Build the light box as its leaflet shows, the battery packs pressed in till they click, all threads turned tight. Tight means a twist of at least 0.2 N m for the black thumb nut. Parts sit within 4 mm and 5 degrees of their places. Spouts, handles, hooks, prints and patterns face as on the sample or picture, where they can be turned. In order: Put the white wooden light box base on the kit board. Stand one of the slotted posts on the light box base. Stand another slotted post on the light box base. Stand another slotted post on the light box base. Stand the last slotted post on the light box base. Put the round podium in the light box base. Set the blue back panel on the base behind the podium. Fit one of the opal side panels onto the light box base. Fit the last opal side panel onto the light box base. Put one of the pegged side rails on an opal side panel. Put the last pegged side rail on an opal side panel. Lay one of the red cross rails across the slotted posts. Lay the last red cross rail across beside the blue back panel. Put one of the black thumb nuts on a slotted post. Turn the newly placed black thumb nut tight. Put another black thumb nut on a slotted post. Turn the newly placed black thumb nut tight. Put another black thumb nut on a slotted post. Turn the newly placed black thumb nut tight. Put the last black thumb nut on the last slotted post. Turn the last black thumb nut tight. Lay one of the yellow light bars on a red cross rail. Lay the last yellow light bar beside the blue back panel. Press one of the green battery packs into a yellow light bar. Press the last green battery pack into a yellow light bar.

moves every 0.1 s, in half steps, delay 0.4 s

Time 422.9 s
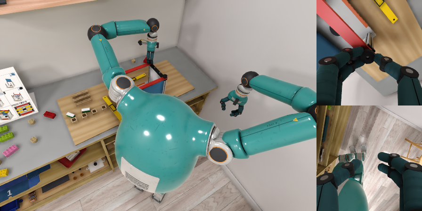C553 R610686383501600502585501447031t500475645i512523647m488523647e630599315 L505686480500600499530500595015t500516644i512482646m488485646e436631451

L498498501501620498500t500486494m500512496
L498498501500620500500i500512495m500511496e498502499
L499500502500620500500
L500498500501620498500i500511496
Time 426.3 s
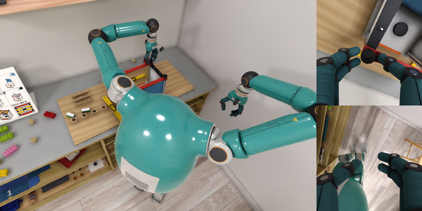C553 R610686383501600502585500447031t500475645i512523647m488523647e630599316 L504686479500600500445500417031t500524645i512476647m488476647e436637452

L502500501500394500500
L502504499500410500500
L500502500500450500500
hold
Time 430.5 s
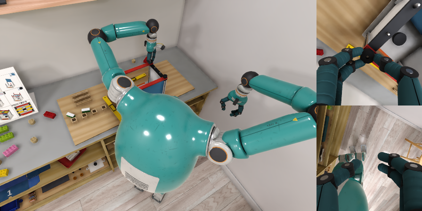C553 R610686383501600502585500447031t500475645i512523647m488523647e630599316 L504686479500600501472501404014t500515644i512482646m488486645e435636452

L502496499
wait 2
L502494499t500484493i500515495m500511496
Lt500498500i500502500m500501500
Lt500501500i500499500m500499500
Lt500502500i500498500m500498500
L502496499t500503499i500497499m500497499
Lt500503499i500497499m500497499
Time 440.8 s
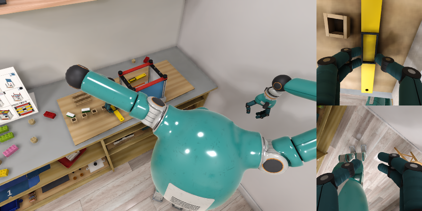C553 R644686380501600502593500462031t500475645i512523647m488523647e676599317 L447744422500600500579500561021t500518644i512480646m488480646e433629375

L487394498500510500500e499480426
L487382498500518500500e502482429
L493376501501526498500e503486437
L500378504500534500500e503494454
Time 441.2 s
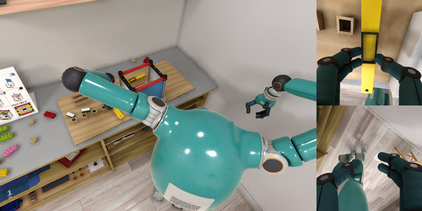C553 R644686381501600503593500462031t500475645i512523647m488523647e676599317 L446733422500600501579500561021t500518644i512480646m488480646e433627368

L510378512500542500500e502500474
L521380517502550501500e500502491
L531388522502556501500e497504510
L542398528502562501500e495506531
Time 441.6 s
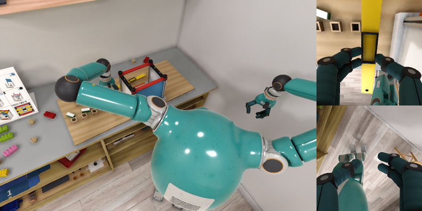C553 R644686380501600503593500462031t500475645i512523647m488523647e676599317 L445708421500600501587499549021t500518644i512480646m488480646e433623353

L551414537502564501500e497508550
L558430540500564500500
L564448546499564502500
L571458551501564503500
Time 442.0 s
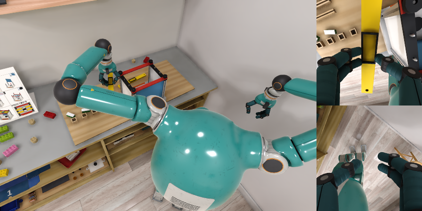C553 R644686380501600503593500462031t500475645i512523647m488523647e676599317 L450682425500600503599499512021t500518644i512480646m488480646e433623350

L577476557499564502500
L581496561497564501500
L582522564497560501500
L576542558497552501500
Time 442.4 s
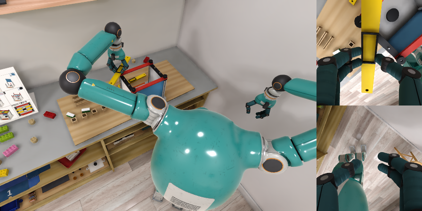C553 R644686381501600502593500462031t500475645i512523647m488523647e676599317 L463668434500600503594501465021t500518644i512480646m488480646e433625363

L555556541498538499500
L534558522500526500500
L516548508501514498500
L508534502
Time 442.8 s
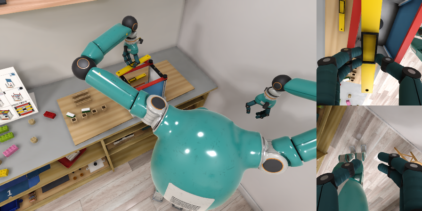C553 R644686381501600502593500462031t500475645i512523647m488523647e676599317 L480669447500600501568500427021t500518644i512480646m488480646e438626384

L503518499
hold
hold
hold
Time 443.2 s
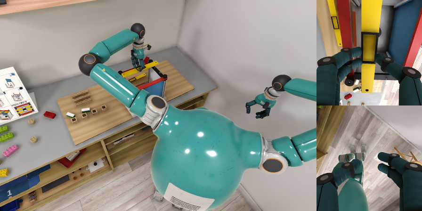C553 R644686380501600503593500462031t500475645i512523647m488523647e676599317 L487680452501600500555500417021t500518644i512480646m488480646e441629393

hold
hold
L501500503
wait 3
L499502497502500501500
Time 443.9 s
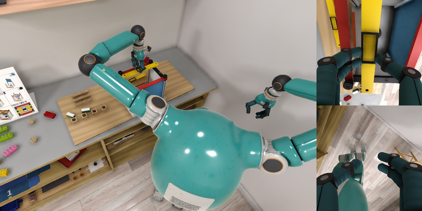C553 R644686381500600502593500462031t500475645i512523647m488523647e676599317 L487682451501600500555500417021t500518644i512480646m488480646e441630393

L497506496
L496508496501500503500
L496510496501500503500
L496510496
L497510496502500501500
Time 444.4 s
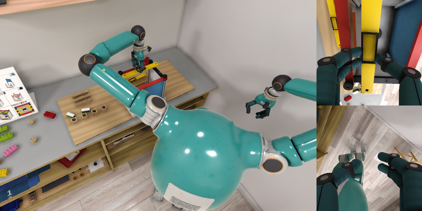C553 R644686381501600502593500462031t500475645i512523647m488523647e676599317 L487682452500600501555500417021t500518644i512480646m488480646e441630393

L500510500
L500510500t500474487i500525489
L500512500
L500512500
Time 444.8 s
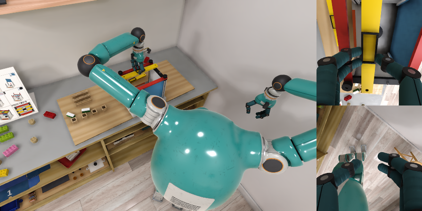C553 R644686381501600502593500462031t500475645i512523647m488523647e676599317 L486684451499600501555502417021t500518644i512480646m488480646e440630392

L500512500
L500510500
hold
hold
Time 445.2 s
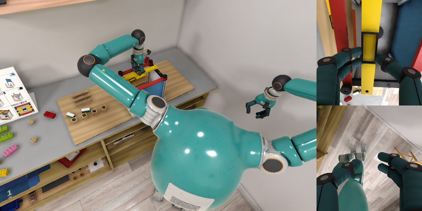C553 R644686381500600502593500462031t500475645i512523647m488523647e676599317 L486687451499600502555502417021t500518644i512480646m488480646e440630392

hold
Lt500485494i500514495m500513495
L498502499t500499500i500501500m500501500
Lt500501500i500499500m500499500
Lt500502500i500497500m500497500
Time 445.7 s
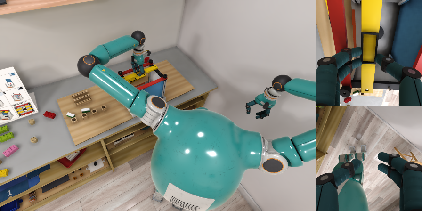C553 R644686380500600502593501462031t500475645i512523647m488523647e676599317 L486688451499600502555503417021t500518644i512481646m488481646e440630392

Lt500503500i500497500m500496500
Lt500503500i500496500m500496500
L500500500t500503500
Lt500503500i500497500m500498500
L500490500t500509500i500492500m500493500
L500474500t500514501i500487500m500487500
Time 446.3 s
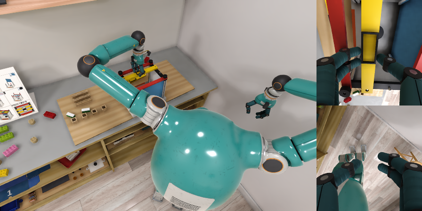C553 R644686380500600502593500462031t500475645i512523647m488523647e676599317 L486688451499600502555502417027t500522644i512478646m488477646e440630392

L500466500
L502468501t500508501
L500478500
L500490500
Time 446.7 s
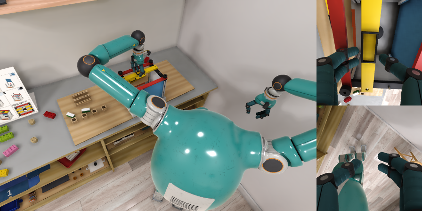C553 R644686380501600502593500462031t500475645i512523647m488523647e676599317 L486687451499600502555502417039t500528645i512471646m488472646e440630391

hold
hold
hold
B504499504
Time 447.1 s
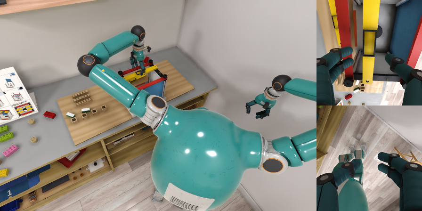C553 R644686380500600503593500462031t500475645i512523647m488523647e676599317 L486681451499600502555502417059t500538646i512462646m488462646e440629392

B515495515
B531490530
B543487542
B548486547
B544486543
B533489532
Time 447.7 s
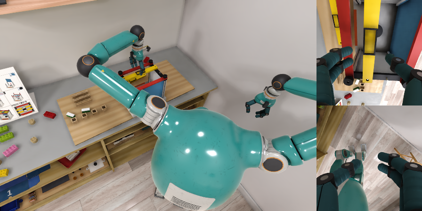C553 R644685383501600503593500464031t500475645i512523647m488523647e678599321 L485680450499600502557502418059t500539646i512462646m488462646e441629391

B516495517
hold
hold
hold
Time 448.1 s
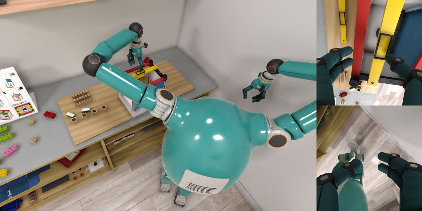C553 R649686411500600502597500476031t500475645i512523647m488523647e689599352 L482681458498600501567502426059t500539646i512462646m488462646e445629392

hold
hold
hold
hold
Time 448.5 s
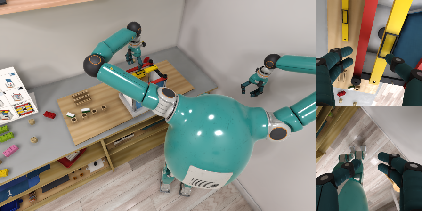C553 R648686416500600503598500479031t500475645i512523647m488523647e691599360 L480681457499600502569502428059t500539646i512462646m488462646e446629391

hold
hold
L492500521
L481498543498502499500
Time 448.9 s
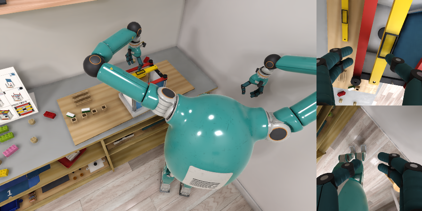C553 R648686416500600502598500479031t500475645i512523647m488523647e691599359 L481681458498600501569502428059t500539646i512462646m488462646e446629391

L469502569495504496500
L461508586495506496500
L462536591497508498500
L468564583500508500500
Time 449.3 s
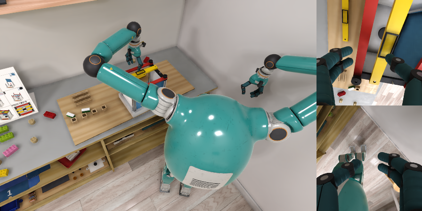C553 R648686416500600503598501479031t500475645i512523647m488523647e691599359 L480681459498600502569502428059t500539646i512462646m488462646e446629392

L480590567502508501500
L489604552503508502500
L498614539505506504500
L504616531504506501500
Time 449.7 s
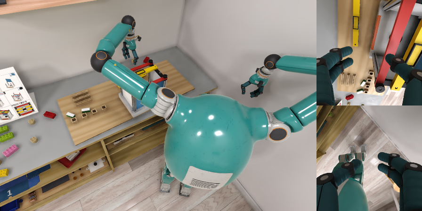C553 R648686416500600503598500479031t500475645i512523647m488523647e691599359 L473683475502600498566498425059t500539646i512462646m488462646e450634406

L509610522e513538522
L511600516502502501500
L512584511
L511568508
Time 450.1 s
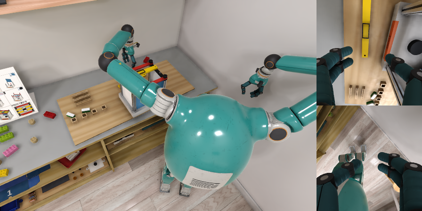C553 R648686416500600503598500479031t500475645i512523647m488523647e691599359 L470705488501600499562499421059t500539646i512462646m488462646e455644415

L509548504
L504532501
L502516501
hold
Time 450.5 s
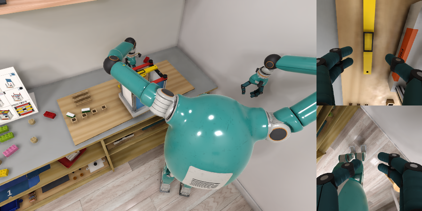C553 R648686416500600503598500479031t500475645i512523647m488523647e691599359 L472726492500600500560500420059t500539646i512462646m488462646e458652420

hold
hold
hold
hold
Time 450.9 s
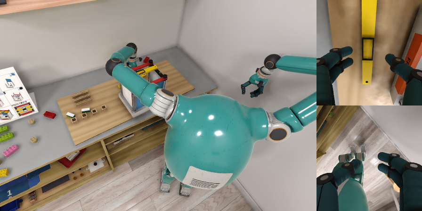C553 R648686416500600503598500479031t500475645i512523647m488523647e691599359 L473734492500600500560500420059t500539646i512462646m488462646e459656422

L501496498
hold
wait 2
L497518500t500496500i500504501m500504501
L494534501500498500500t500495500i500510501m500510501
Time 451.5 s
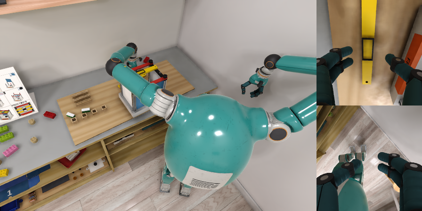C553 R648686416500600503598500479031t500475645i512523647m488523647e691599359 L473733492500600500560500420059t500539646i512462646m488462646e459656422

L493542500t500495500i500505500m500505500
L494536501t500495500i500505500m500505500
L497530500502500501500t500495500i500504500m500504500
L500526500t500490498i500509499m500508499
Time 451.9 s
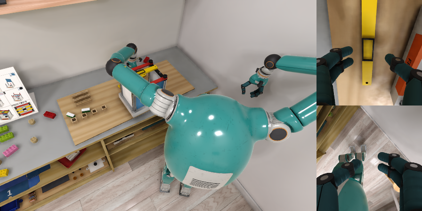C553 R648686416500600503598500479031t500475645i512523647m488523647e691599359 L473736492500600500561500420056t500537646i512463647m488464646e459656422

L500516500t500497500i500502500m500502500
hold
L500500500
Li500499500
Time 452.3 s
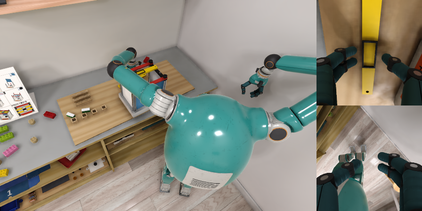C553 R648686416500600503598500479031t500475645i512523647m488523647e691599359 L472743492500600500561501421043t500531646i512471647m488471647e460660422

Lt500496500i500505500m500504500
Lt500489500i500512500m500512500
Lt500492498i500506499m500506499
Lt500497500i500503500m500502500
Lt500496499i500504499m500503499
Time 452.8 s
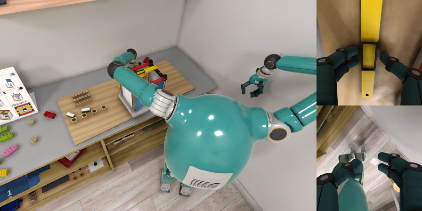C553 R648686416500600503598500479031t500475645i512523647m488523647e691599359 L472744492500600501561501421039t500529646i512472647m488472647e460661423

Lt500484495i500513496m500513497
Lt500473488i500522492m500521493
Lt500469484i500525489m500524490
hold
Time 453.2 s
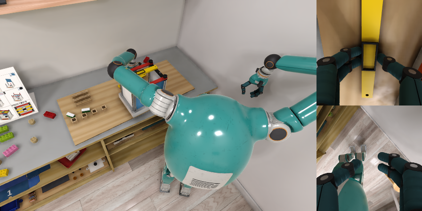C553 R648686416500600503598500479031t500475645i512523647m488523647e691599359 L472744492500600501561501421026t500522645i512479647m488479646e460661423

Li500525490m500524490
hold
Li500525489
hold
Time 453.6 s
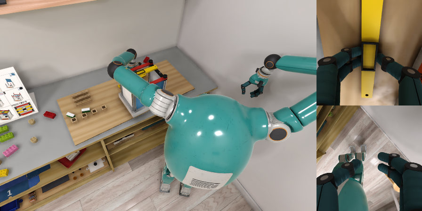C553 R648686416500600503598500479031t500475645i512523647m488523647e691599359 L472744492500600501561501421022t500519645i512480646m488480646e460661423

L500496500
L500478500
L500452500
L498426499
L499408494
L500388490
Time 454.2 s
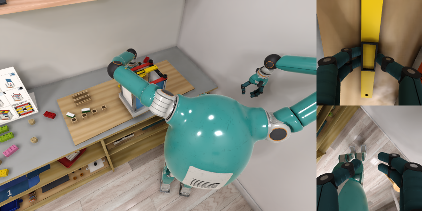C553 R648686416500600503598500479031t500475645i512523647m488523647e691599359 L472744492499600500561501421021t500519645i512480646m488480646e460661423

L500378483
L502374477498502499500
L507376470
L512380461497504500500
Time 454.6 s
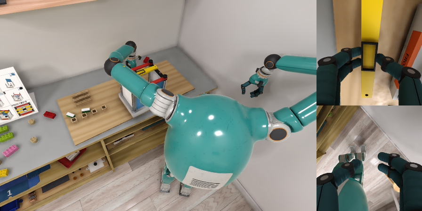C553 R648686416500600503598500479031t500475645i512523647m488523647e691599359 L472727492500600501561501421021t500519645i512480646m488480646e458654420

L517384453497504500500
L527394438498506499500
L533408422498506499500
L544434408
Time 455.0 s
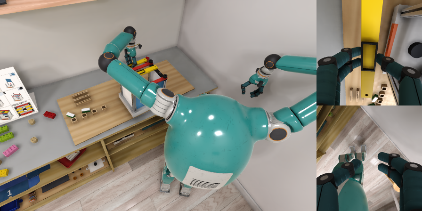C553 R648686416500600503598500479031t500475645i512523647m488523647e691599359 L472703487500600501560501420021t500519645i512480646m488480646e454643414

L554462398500504500500
L559494394
L557516400
L552526417
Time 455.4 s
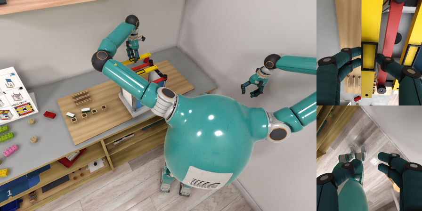C553 R648686416500600502598500479031t500475645i512523647m488523647e691599359 L478681474500600500557500418021t500519645i512480646m488480646e450634405

L543528435
L532522457
L522514474t500471485m500525489
L512506487
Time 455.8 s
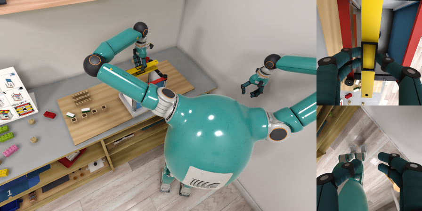C553 R648686416500600502598500479031t500475645i512523647m488523647e691599359 L490678450499600501555502417021t500519645i512480646m488480646e446629392

L504502495
L500500500500500497500
hold
hold
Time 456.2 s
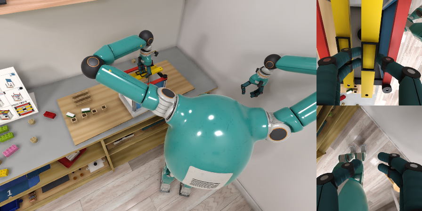C553 R648686416500600502598500479031t500475645i512523647m488523647e691599359 L497682442499600501556501417021t500519645i512480646m488480646e445628388

hold
L500504500499500502500
L500510500500500503500
L498512499
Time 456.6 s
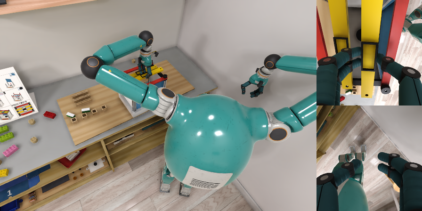C553 R648686416500600503598500479031t500475645i512523647m488523647e691599359 L497682441500600501556500417021t500519645i512480646m488480646e445628387

L498512499
L500512500502500501500
L500512500
L500510500
L500510500
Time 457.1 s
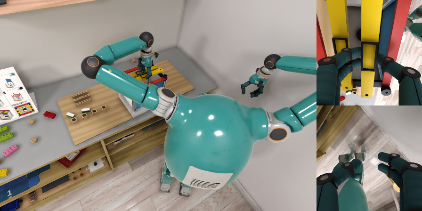C553 R648686416500600503598500479031t500475645i512523647m488523647e691599359 L497684441499600501556501417021t500519645i512480646m488480646e445628388

L500510500
L500512500
L500512500
hold
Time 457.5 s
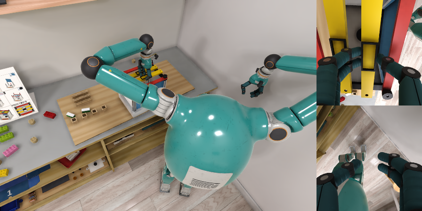C553 R648686416500600503598500479031t500475645i512523647m488523647e691599359 L497687441499600501556502417021t500519645i512480646m488480646e445628388

hold
Lt500473487i500524491m500524490
Lt500486495i500512496m500512496
L500502500t500501500i500500501m500500501
